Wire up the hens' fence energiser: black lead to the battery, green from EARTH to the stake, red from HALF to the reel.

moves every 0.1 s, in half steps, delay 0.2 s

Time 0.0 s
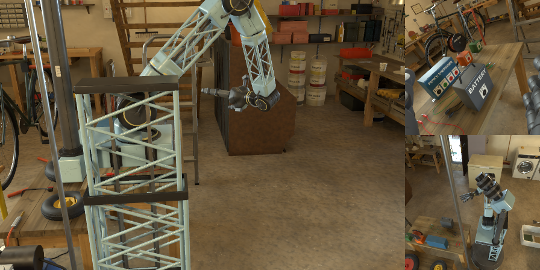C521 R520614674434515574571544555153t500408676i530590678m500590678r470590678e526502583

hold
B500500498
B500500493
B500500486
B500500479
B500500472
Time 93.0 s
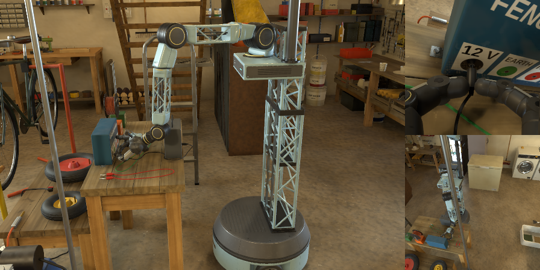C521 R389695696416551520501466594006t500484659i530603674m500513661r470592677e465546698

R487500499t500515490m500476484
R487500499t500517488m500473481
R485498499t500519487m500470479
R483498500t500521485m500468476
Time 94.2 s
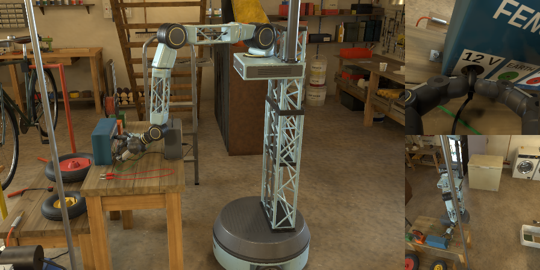C521 R387695695416551520502466594006t500484659i530603673m500513660r470594676e465547698

R500500500t500506496i500502499m500490495
Rt500499500i500500499m500499500
Ri500501499m500501500
Rt500499500i500503498
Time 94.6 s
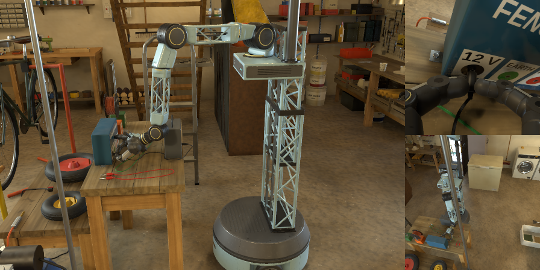C521 R387695695416551520502466594006t500484659i530604673m500512660r470594676e465547698

Rt500498500i500506496m500502500
Rt500496500i500501500m500504500r500504498
Ri500504497m500505500r500513494
Rt500498499i500510493r500520489
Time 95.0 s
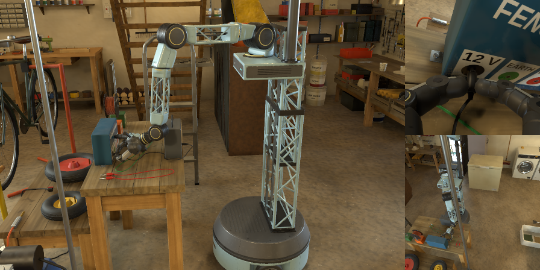C521 R387695695416551520501466594008t500482659i530607671m500513660r470594676e465547698

Ri500512491
R501500503i500511491r500515489
R503504503500498504500t500498500i500506494m500503500r500512491
R502508505501498509500i500505496r500509493
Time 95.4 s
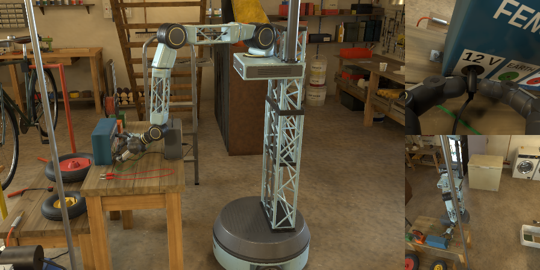C521 R387695695416551520501466594015t500479658i530617664m500518661r470612667e465547698

R504512506502496511500t500498500r500505496
R504510506500496511500
R503506503500498506500i500505496
Rr500501499
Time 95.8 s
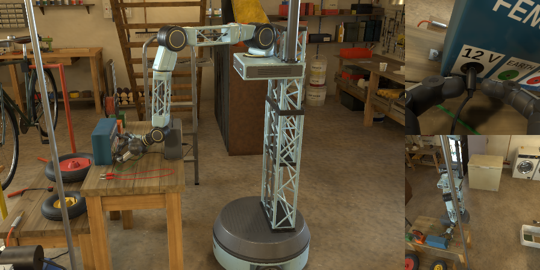C521 R387696696414547519501465594019t500478658i530620661m500521661r470623658e465550697

hold
hold
R498496499t500501500m500497499
R494494498t500504498i500497503m500493496r500497503
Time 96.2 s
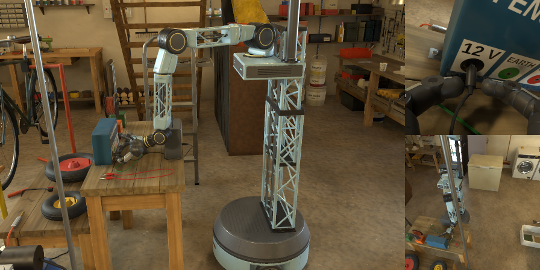C521 R388697697412544518501465594020t500478658i530624657m500521661r470624657e465552697

Rt500503500i500500499m500497500r500501500
Rt500504500i500500499m500496500
Rt500503501i500502498m500497502r500501499
Rt500499500m500496500
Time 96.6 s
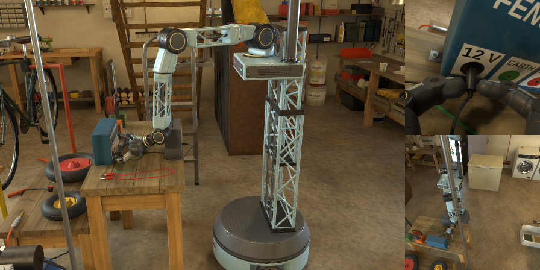C521 R387696696412544518502465594013t500480657i530623658m500516659r470624657e465552697

Rt500500499m500498499
Rt500507496i500495504m500489493r500498501
Rt500514492i500493506m500480487r500495504
Rt500518490i500493506m500475483r500492506
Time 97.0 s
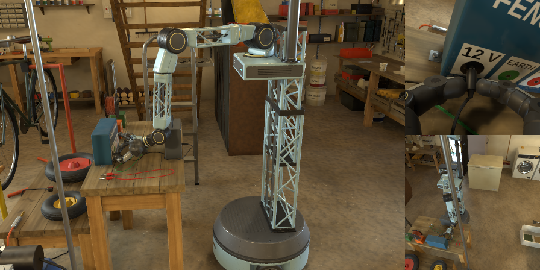C521 R387696696412544518502465594010t500481657i530625656m500514660r470623658e465552697

Ri500492506m500475482r500493505
Ri500492506m500475484r500495503
Rt500513493i500492506m500479487r500496502
Rt500509495i500492505m500483491r500498501
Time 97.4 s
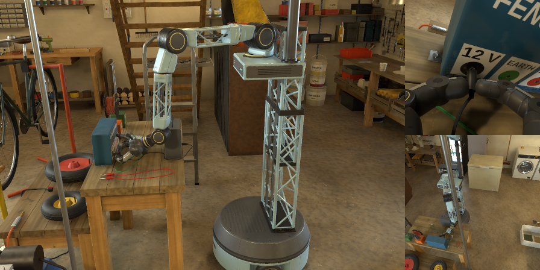C521 R387696696412544518502465594007t500483657i530616664m500513659r470609670e465552697

Rt500508496i500492505m500485492r500502499
R499498502500500494500i500492505r500505497
R497496501501500485500i500492505r500506496
R497494503503500482500i500491504
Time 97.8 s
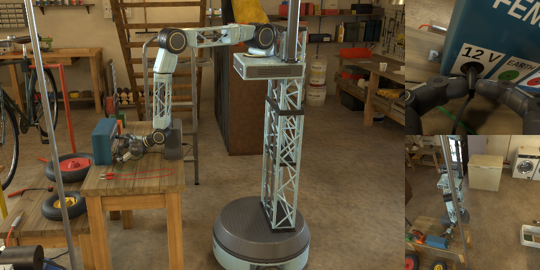C521 R387696696412544518501465594007t500483657i530606670m500513660r470602674e465552697

R496494500501500481500t500510494i500494503m500482489r500503498
R496496500501500487500t500512493i500494503m500479487
Rt500514491i500492504m500477484
R495498502501496496500t500516490m500474482
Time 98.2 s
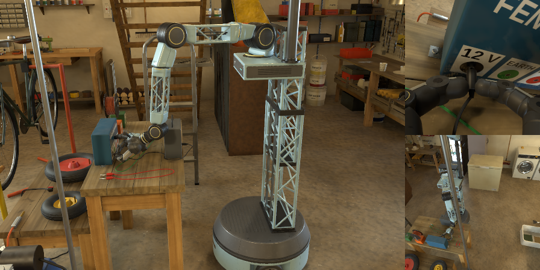C521 R387696696418554519499465594007t500483657i530603672m500513660r470604673e464546699

Rt500518488m500471479
Rt500519488m500470478
R491498501t500519487i500492504
R489498500
R487498501
R483498500
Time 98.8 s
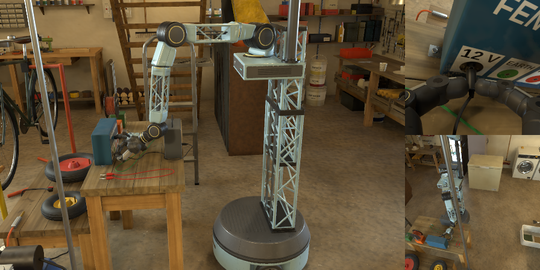C521 R387696696419555520499464593007t500483658i530603672m500513660r470605672e464545699

R480498501
R478498500
R477498500
R474498501
R472498500
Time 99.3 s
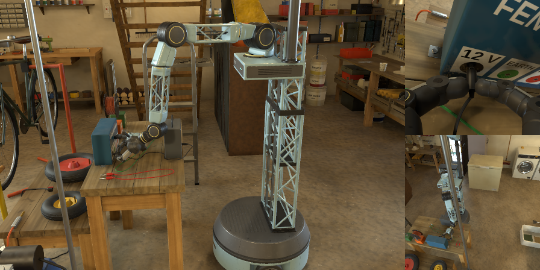C521 R387696696419555521500464593007t500483657i530603672m500513660r470605672e465545699

R470498499
R470498501
R466496500
R463496501
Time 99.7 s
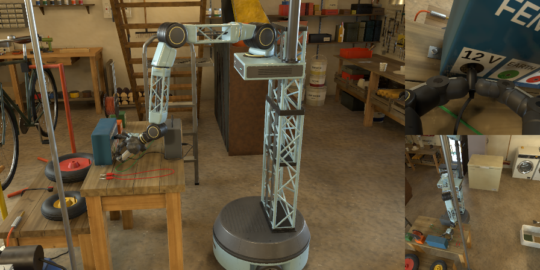C521 R387696696419554521501464593007t500484657i530603672m500513660r470605672e465546699

R461496500
hold
hold
R474496501t500514491i500494503m500476484r500502499
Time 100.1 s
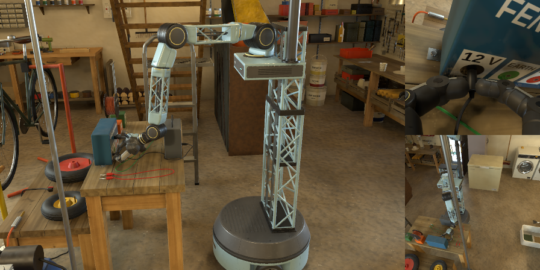C521 R386696696419553523503464593007t500484657i530604672m500513660r470605672e465547698

R480498501t500505498i500498501m500491496r500501500
R489498500501494498500t500499500i500501500m500499500
R496498499500498500500i500500501
R503496499500498500500m500501500
R510492497t500499500i500500499
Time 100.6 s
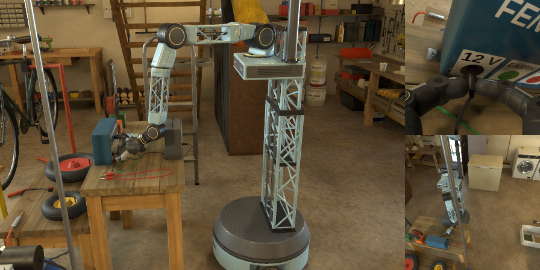C521 R386696696418553523503465593007t500483657i530604672m500513660r470606672e465547698

R522484498501498498500t500497500i500502498m500503500r500502499
R532476500499502497500t500493500i500507495m500507500r500507495
R541470509496510499500t500491500i500513492m500510500r500508495
R544466530492522499500t500489500i500513492m500511499r500509493
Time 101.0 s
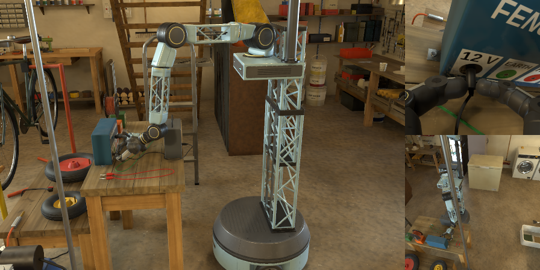C521 R388694696418553523504465593010t500481657i530604671m500515660r470605672e465545698

R542466553488534498500t500490501i500512491m500510500r500509493e498454516
R537468570486544497500i500508494m500507500
R529478586486550497500i500504496r500508494
R522486598487554495500t500499500i500505496
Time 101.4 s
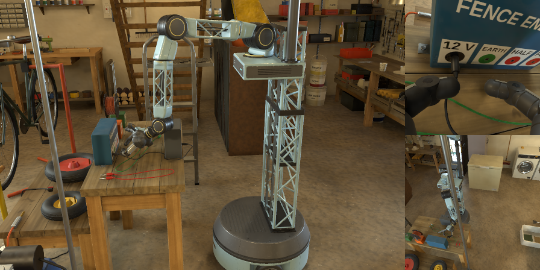C521 R397688701422555531516470594033t500471657i530620661m500527660r470612667e466536699

R515498606487554495500r500505496
R509506611489554496500r500505496
R505514611489554496500r500505495
R503518610490554494500r500505496
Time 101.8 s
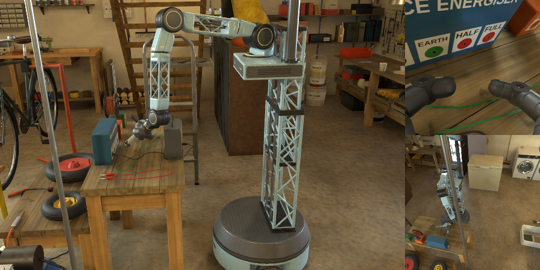C521 R403684721439561551548478585040t500467658i530624657m500530660r470619662e461530710

R505520609489552496500r500505496
R509522604489552496500
R515520594491554496500r500501499
R521516585491554496500r500501499
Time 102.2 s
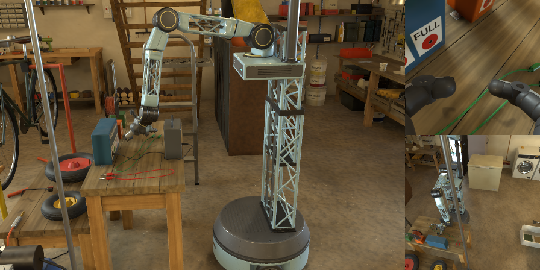C521 R404688744463567564576482562040t500467658i530625657m500530660r470623658e455532726

R527512575490554498500
R530510567489554500500
R535510559489554500500
R538510551492554499500
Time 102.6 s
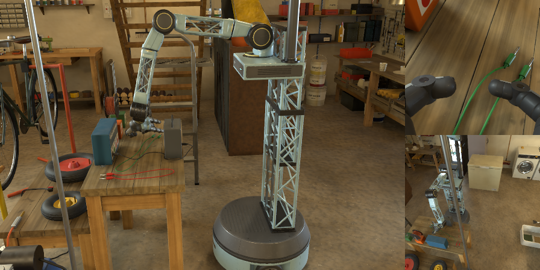C521 R409692762490572569594484530040t500467658i530625657m500530660r470623658e452535744

R539510545494552500500
R535514537494550500500
R527518530495542502500
R519522522497534501500
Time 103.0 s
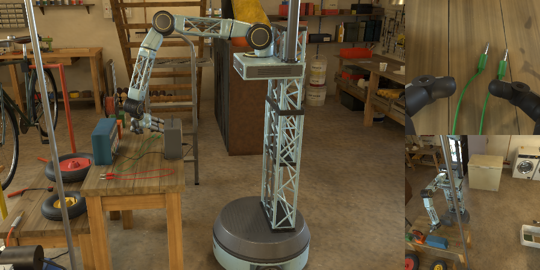C521 R417694772515576563599486493040t500467658i530625657m500530660r470623658e450538759

R511518511497522501500
R503514503497512501500
R500506500499506502500
R502502501500502500500
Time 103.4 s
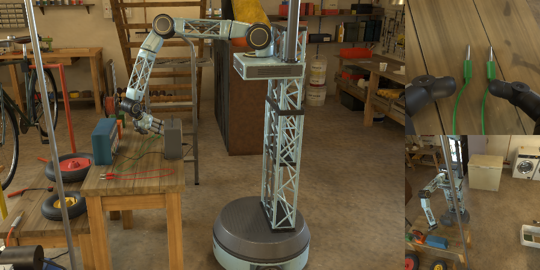C521 R422698777530578555594486469040t500467658i530625657m500530660r470623658e450543768

R500500500
hold
Rt500502500m500498500
R500502504t500506500m500495500
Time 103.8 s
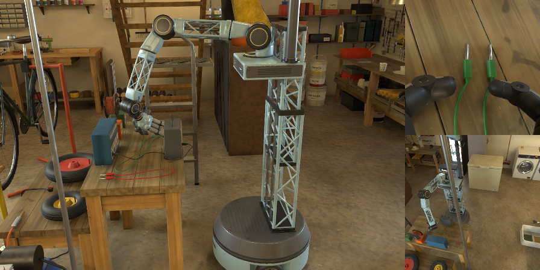C521 R422699777531578554593486467040t500467658i530625657m500530660r470623658e450544768

R502506507t500509500m500491500
R503508510t500504500m500495500
R503508510498498499500t500502500m500495500
R500506511t500501500m500496500
R500506511t500502500
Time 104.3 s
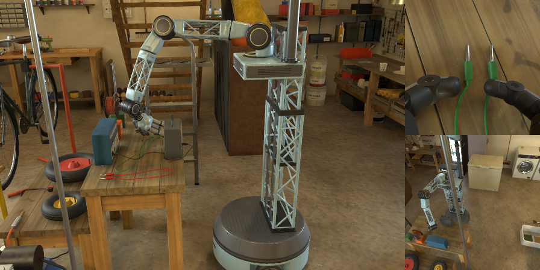C521 R422700778531578554593486467027t500474658i530625657m500524660r470623658e450545769

R501506509t500503500
R501508509t500501499m500497499r500501499
R500508504t500506497i500495504m500490495r500498501
R499508502t500502500i500500499m500501500r500501498
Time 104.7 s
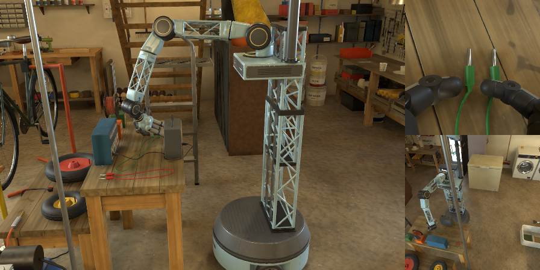C521 R422701780531579554594486468022t500475658i530625657m500520660r470623658e450545770

R498508499t500503499i500499501m500497499r500502498
R500510500t500500501i500503498m500505502r500503497
R500510500
R500510500
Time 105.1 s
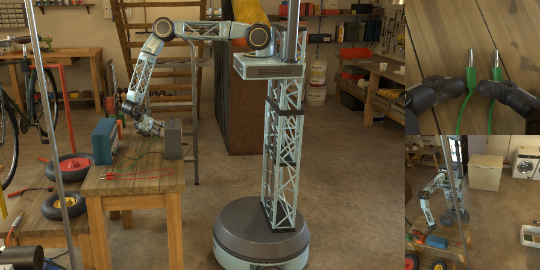C521 R422703781530579554594486468015t500478657i530623658m500517659r470619662e450547771

R500510500r500507494
R502508501m500501501
R500498500t500499501r500508493
Rr500503497
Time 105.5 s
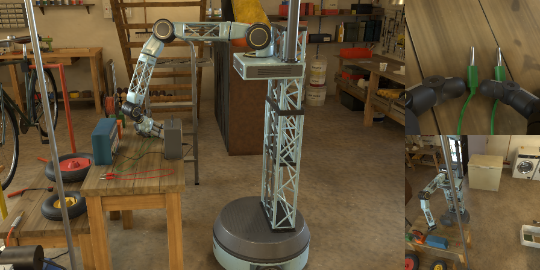C521 R422705781530579554594486468017t500479657i530625657m500519659r470618663e450549770

Rt500499502
Rt500500501
hold
hold
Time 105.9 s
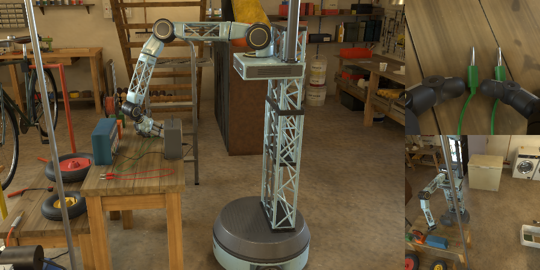C521 R422705781530579554594486468018t500478658i530625657m500520660r470625657e450548770

R502504501
R502506501
Rt500499500
hold
R503504499
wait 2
R501504498
Rt500500501m500498500
Rt500504501m500495500
Rm500495500
Rt500504501m500495500
Rt500503501m500495500
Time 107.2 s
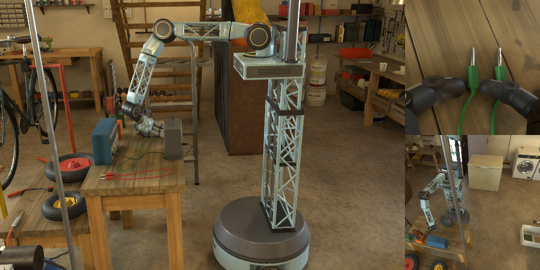C521 R422705781530579554594486468016t500479657i530625657m500518660r470625657e450549770

Rt500503501m500500499
Rt500500501m500501500
Rt500501499i500499501m500494497r500498502
Ri500497502r500496504
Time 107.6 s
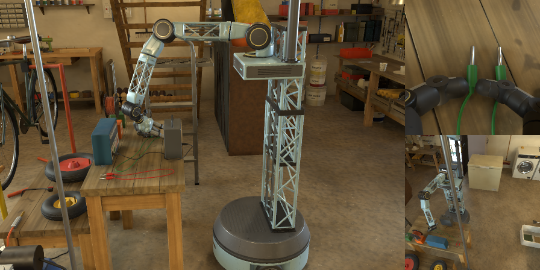C521 R422705781530579554594486468008t500483658i530625657m500514660r470625657e450549770

Rt500501499i500497503r500495505
Rt500502499r500497503
Rt500503499i500495504m500494498
Ri500497503m500493497
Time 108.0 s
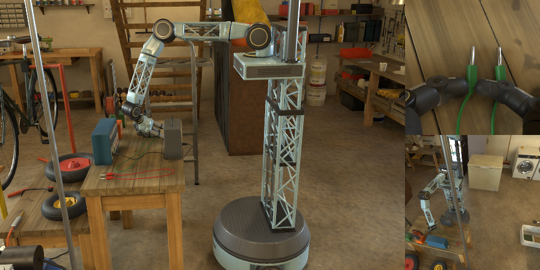C521 R422705781530579554594486468007t500483657i530622659m500513660r470622660e450549770

Rt500504498i500497502r500499501
Rt500505498i500497502m500491496
hold
Rt500506497i500496503m500490495r500499501
hold
Rt500507497i500497502m500488494r500498501
hold
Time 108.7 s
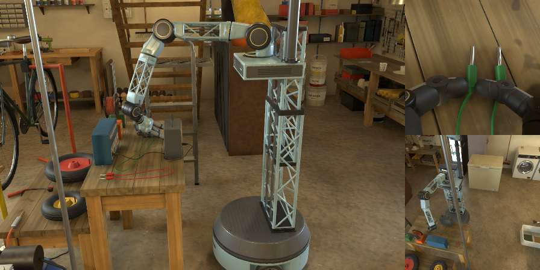C521 R422705781530579554594486468007t500483657i530615665m500513660r470619662e450549770

Rt500508496i500498502m500487493r500499501
R502496501i500498501m500486493r500495504
R503486499500496500500t500509496i500497502m500485492
R501476498500492500500t500510495i500498501m500484491r500498502
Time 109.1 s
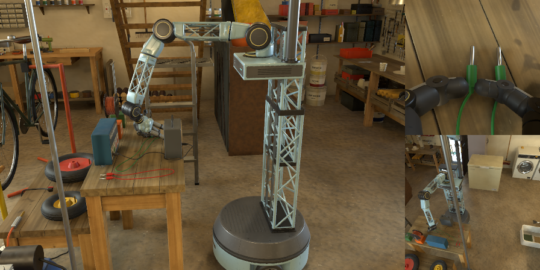C521 R422705781530579554594486468007t500483657i530613666m500513660r470618663e450549770

R498470495500486500500t500511494i500496503m500484490r500498502
R494472489500480500500i500492504m500484491r500496503
R491478484498472499500i500492505
R489486479497466501500i500493504r500497502
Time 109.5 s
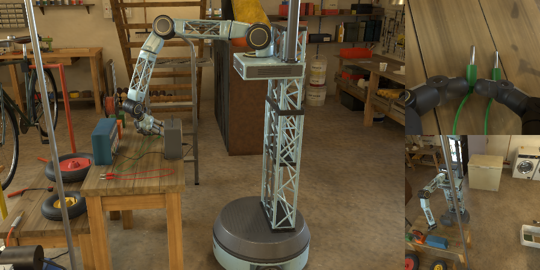C521 R421700780526579556596486475006t500483658i530609669m500512660r470614666e450544769

R486490475497462501500i500492504m500482489r500499501
R484496470497460501500i500494503m500483490r500499500
R482496468499460502500t500512493i500495502m500481488
R485498466499460502500t500514491m500479486
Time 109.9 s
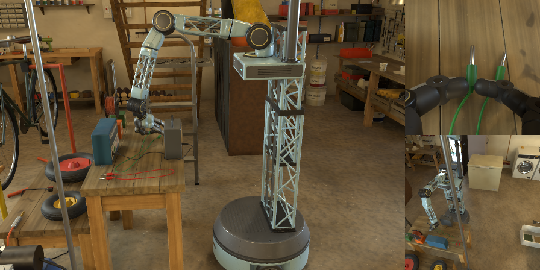C521 R419697776511580559599486500006t500483658i530599675m500512661r470608670e450537764

R485496466497460501500t500515491i500499500m500477485r500496502
R484496464497460503500i500502499r500495503
R483496461497460503500i500504498m500476484
R485498456497460503500t500516490i500505498
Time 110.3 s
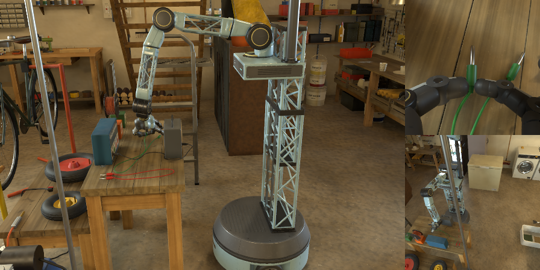C521 R415697769493581558595487528006t500483658i530595676m500512661r470605671e451533756

R484496453497460503500m500475483r500499500
R484496451497460503500t500517489m500474482
R486496447497460503500
R487496444497460503500m500473481r500499500
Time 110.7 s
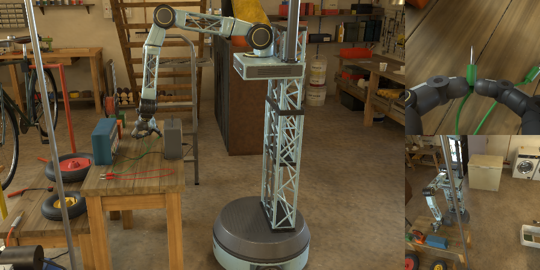C521 R411696759475582552583490555006t500483658i530601674m500513661r470602673e452529748

R489494440499460504500
R490494436499460502500t500518488i500499500m500472480r500498501
R487494433497460501500
R488494431497460503500t500519487i500498501m500471479r500498501
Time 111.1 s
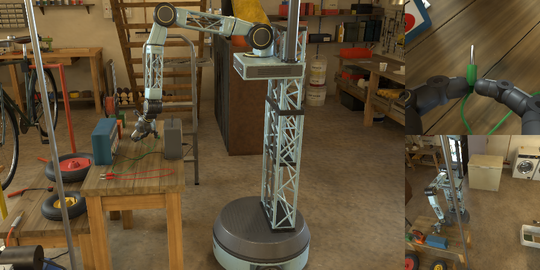C521 R408695747460582542564492576006t500483658i530601674m500512661r470601673e453527742

R488496431497460503500
R487496427497460503500t500520487i500498501m500469478r500498501
R486496426497460503500
R485498428499460504500t500521486i500498501m500468476r500497501
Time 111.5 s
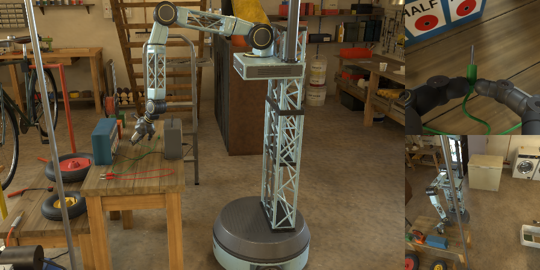C521 R405694732449582527539494592006t500483658i530599674m500513661r470599674e454525738

R483500432499462504500
R479502443497466503500t500521485i500498501m500468475r500498501
R476504461497472503500
R477504481497482501500
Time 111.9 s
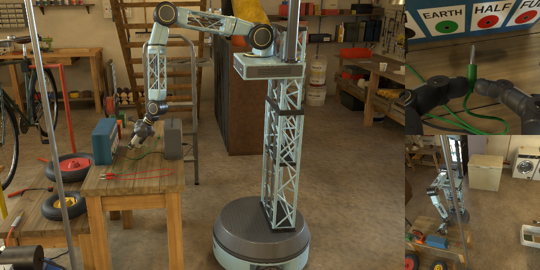C521 R401694717442581511513495599006t500484659i530597675m500512661r470596675e455526736

R482502491497490501500
R490500498499494502500t500520486i500498501m500469477r500498501
R497500501t500517489i500495502m500474482r500495502
Rt500513491i500492503m500478486r500492503
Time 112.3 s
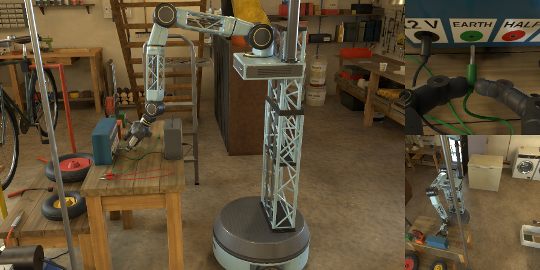C521 R397695712440580503501497600006t500484659i530596676m500512661r470596676e454527738

Rt500510493i500495502m500483489r500495502
Ri500499500r500500501
R496500500498498499500i500503499r500503499
R491502501498496499500
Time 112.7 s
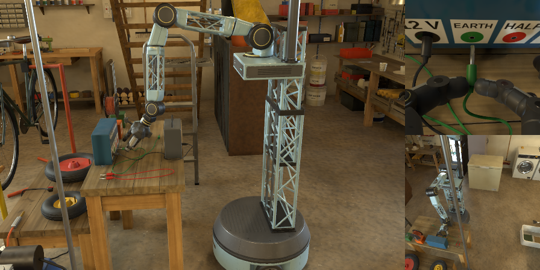C521 R397695712440580503500497600006t500483659i530589678m500512661r470589678e454528738

R488502504498494499500i500503499r500503499
R489500502
R489500500500496500500
R490500498500498500500
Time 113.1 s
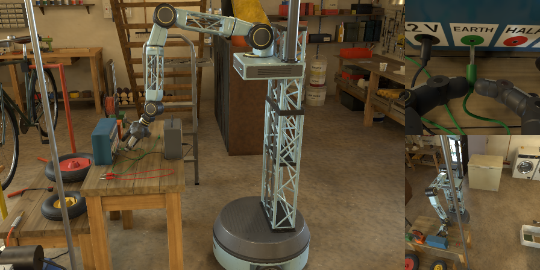C521 R395695713440580500497498600006t500483659i530592677m500512661r470593677e453528740

R490500498
R489498500
R491500501
R490500498
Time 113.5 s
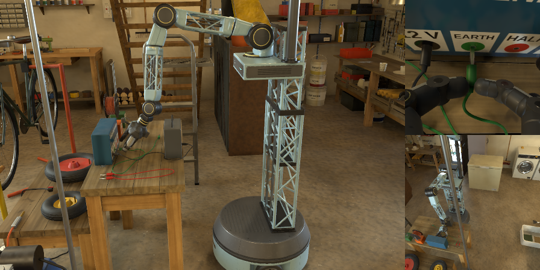C521 R393695712441580499496498600006t500483659i530593677m500512661r470594677e453528741

R490500498
R489498500
R489498500
R487500499t500512493i500502499m500482489r500500499
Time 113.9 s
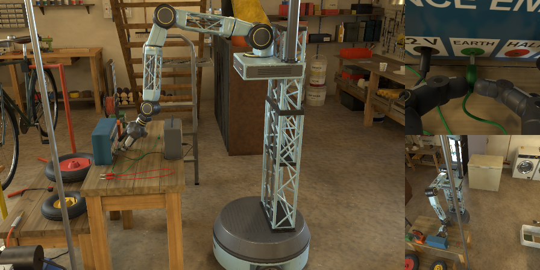C521 R391695712441580500496498600006t500483659i530593677m500512661r470594677e453529741

Rt500514491m500479486
Rt500516490m500476483
R498498499t500517489m500473481
Rt500519487m500470478
